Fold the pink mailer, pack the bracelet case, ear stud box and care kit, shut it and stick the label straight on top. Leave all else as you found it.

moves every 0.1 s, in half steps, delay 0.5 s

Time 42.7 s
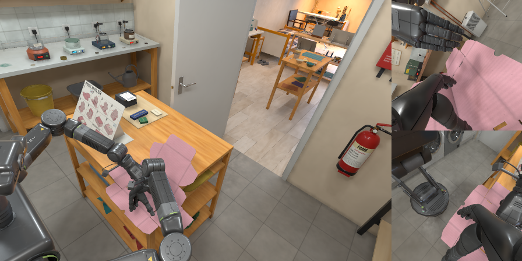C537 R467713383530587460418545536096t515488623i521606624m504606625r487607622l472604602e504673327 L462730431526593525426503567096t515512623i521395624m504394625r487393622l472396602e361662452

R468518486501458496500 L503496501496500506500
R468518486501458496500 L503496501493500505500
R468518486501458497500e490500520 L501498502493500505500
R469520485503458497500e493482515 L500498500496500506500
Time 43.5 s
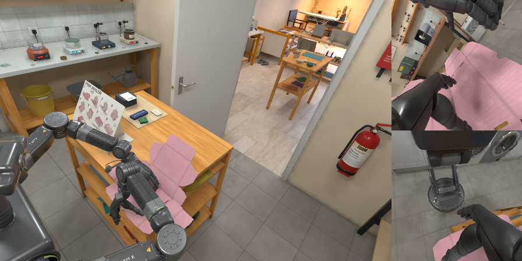C537 R455720379551585485414549486096t515488623i521606624m504606625r487607622l472604602e501676335 L463730432520596518426503567096t515512623i521395624m504394625r487393622l472396602e363665452

R478524486502458499500 L500498500495500504500
R480526486502458499500 L500498500496500506500
R483528487502458499500 L500496500496500506500
R485528486502458499500 L503496501496500506500
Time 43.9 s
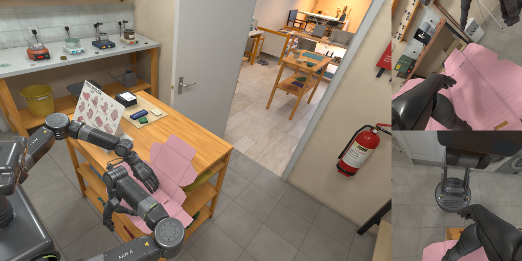C537 R450724377554584501422551464096t515488623i521606624m504606625r487607622l472604602e499674338 L463730432517597515426502567096t515512623i521395624m504394625r487393622l472396602e364666452

R487528488502458499500 L503496501495500504500
R490530489502456499500 L502496499493500505500
R492532490502458499500 L502498499494500506500
R496534489502458499500 L502498499496500506500
